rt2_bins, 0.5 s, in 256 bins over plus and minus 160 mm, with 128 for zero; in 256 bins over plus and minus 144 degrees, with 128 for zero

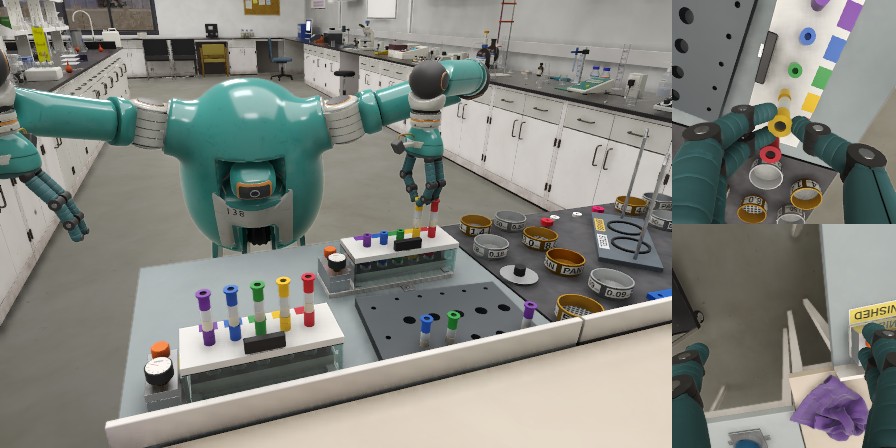R 553 -316 237, 1 0 -100, 0 100 0, 126, tips 0 -75 146, 12 74 147, -12 74 147. L 362 351 185, 3 -1 -100, -90 -43 -3, 10, tips 0 13 145, 12 -14 146, -12 -14 146. Camera 1217 45 527, -90 14 -41, 15 99 1

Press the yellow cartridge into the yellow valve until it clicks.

0 128 128 128 128 128 128 0 128 128 128 128 128 128 128 128 128 128 128 132 128 128 128 255 128 128 128 128 128 128 128 128 128
